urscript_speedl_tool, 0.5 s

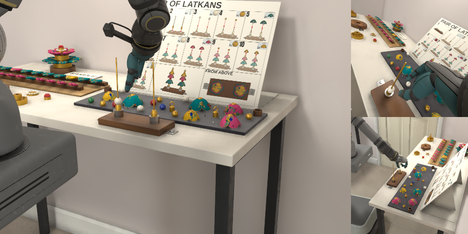R -108 254 1018, -31 95 0, 8 2 100, 17, tips 13 19 105, 13 60 106, 5 36 62. Camera 344, 0 31 95, 100 0 0

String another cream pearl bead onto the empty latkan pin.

speedl(in_tool([-0.078, 0.089, 0.055, 0.08, 0.00, -0.24]), a=5)
rq_move(202)
set_thumb([0.000, 0.000, 0.000])
set_index([0.000, 0.000, 0.000])
set_middle([0.000, 0.000, 0.000])
